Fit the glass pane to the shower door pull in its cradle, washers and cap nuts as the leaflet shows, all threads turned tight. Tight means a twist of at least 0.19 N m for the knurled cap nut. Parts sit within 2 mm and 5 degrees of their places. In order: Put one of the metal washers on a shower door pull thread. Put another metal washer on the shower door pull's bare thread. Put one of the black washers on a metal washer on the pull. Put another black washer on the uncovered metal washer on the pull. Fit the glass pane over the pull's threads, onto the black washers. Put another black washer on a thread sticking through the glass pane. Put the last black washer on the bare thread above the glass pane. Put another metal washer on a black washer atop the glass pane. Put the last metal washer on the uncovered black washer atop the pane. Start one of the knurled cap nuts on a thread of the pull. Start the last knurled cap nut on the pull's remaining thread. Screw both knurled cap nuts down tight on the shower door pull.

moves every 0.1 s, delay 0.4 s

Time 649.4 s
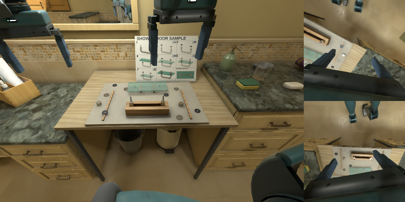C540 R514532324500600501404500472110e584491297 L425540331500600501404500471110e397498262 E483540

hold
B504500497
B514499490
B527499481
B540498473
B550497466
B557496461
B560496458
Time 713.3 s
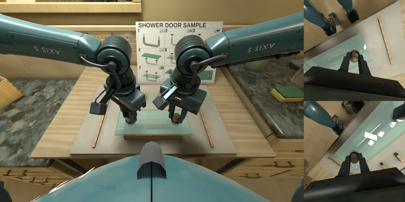C548 R519587307501600500422501563025e591513298 L481587307501600499431501572024e407517301 E500548

R501500501501553499500 L500500500500456501500
R501500500501554499500 L500500499500447501500e502490498
R501501500501554499500 L500500499500446500500
R501500500501554499500e494487496 L500500500500445500500
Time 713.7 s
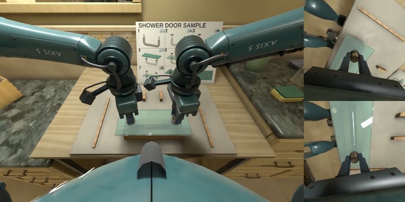C548 R518587307500600500493500600025e590510297 L481587307501600500471500596028e407519301 E500548

R501500500500553499500 L500500500500445500500
R501501500500553499500 L500500500500445501500e503490498
R501501500500554499500e491485495 L500500500500445501500
R501501500500554499500 L501500500500445500500
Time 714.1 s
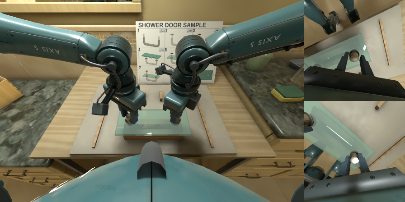C548 R518587307500600500575500566025e587504295 L481587307500600500410501543033e408515300 E500548

R501501500500554499500 L500500500500445500500
R500501500500554499500 L500500500500445500500e503490497
R500501500500554498500 L500500500501445500500
R500501500500553499500 L500500500500446500500
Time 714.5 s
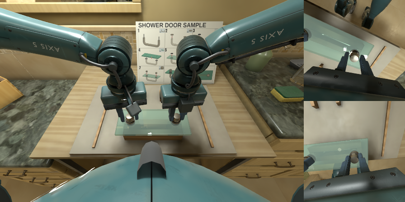C548 R519587307500600500600500501025e585500293 L481587307500600500404500471033e409512299 E500548

R500501500500550499500e486484492 L500500500500446500500e505489496
R500501500500531499500 L500500501500445501500
R500501500500507500510 L500500500500445501500
R500501500500479500508 L500500500500445500500e506487495
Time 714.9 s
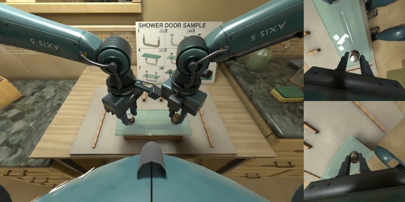C548 R519587307500600500569500428025e581494291 L481588307500600500457500410033e410508298 E500548

R500500500500457500500 L500500500500445500500
R500499500500447500500 L500499500501446500500
R500500500500446500500 L500500500500446500500e509485494
R500500500500447500500 L500500500500445500500
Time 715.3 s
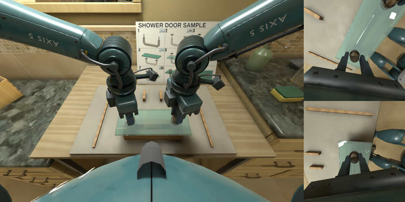C548 R519587307500600500534500406033e579490289 L481587307500600500547500412033e413502296 E500548

R500500500500447500500 L500500500500445500500
R500500500499446501500e507513505 L500500499500445501500
R500500500499446501500 L500500500500445501500
R500500500500446500500 L500500500500445500500
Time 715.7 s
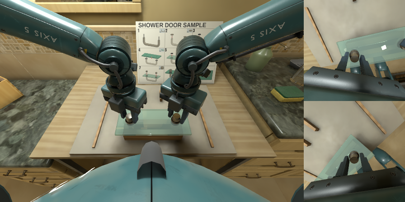C548 R519587307501600500586499448033e582496291 L481587307500600500594500465033e415497294 E500548

R500500500500446500500 L500500500500445500500
R499500500500447500500e505510503 L500500500500446500500e519482488
R500500500500447501500 L501500500500449500500
R500500500499446500500 L500500500500468500500
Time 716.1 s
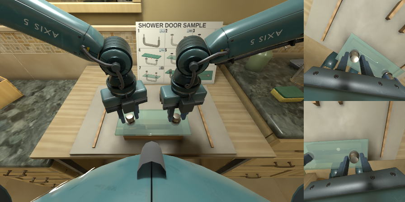C548 R519587307500600500596500527033e586502294 L481588307500600500589500546033e420491291 E500548

R500500500499446500500e503509503 L500500500500493500483
R500500501500446500500 L500500500500522500500
R500500500500447501500 L500500500500544500500
R500501500499447500500e503508502 L500500500500553500500
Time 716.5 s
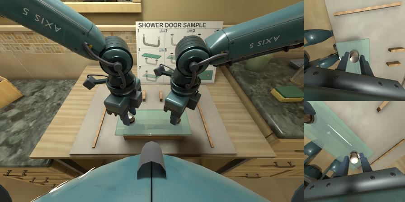C548 R519587307500600500538500593033e589508296 L481587307500600500522500598033e429482286 E500548

R500500500500446500500 L500500500500555500500
R500500500500446500500 L500500500500555500500
R500500500499447500500e502507502 L500500500500554500500
R500500500499447500500 L500500500500554500500
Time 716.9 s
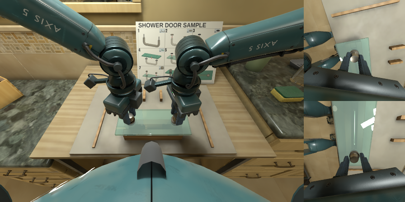C548 R519587307500600500458500591033e590512297 L481587307500600500559500581024e423487289 E500548

R499500500500446501500 L500500500500555500500
R500501500500446500500e502506502 L500500500500555500500e492513506
R500500500500446500500 L500500500500555501500
R500500500499446500500 L500500500500555501500
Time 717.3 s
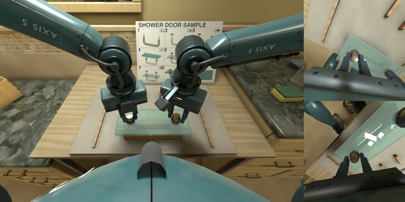C548 R519587307501600500405501532033e591515298 L481587307501600500599499511024e417495293 E500548

R501500500499447500500e501506501 L500500501500555500500
R500500500500447500500 L500500501500555500500
R500500500500450500500 L500500501500551500490e495508503
R500500500500469500500 L500500501500532500500
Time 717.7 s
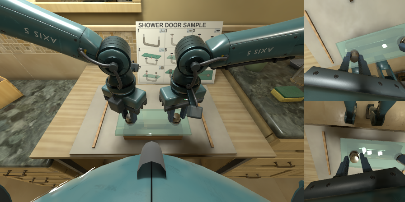C548 R519587307500600500412500453033e592519299 L481587307501600500575500434024e413501296 E500548

R500500500500489500500
hold
hold
hold
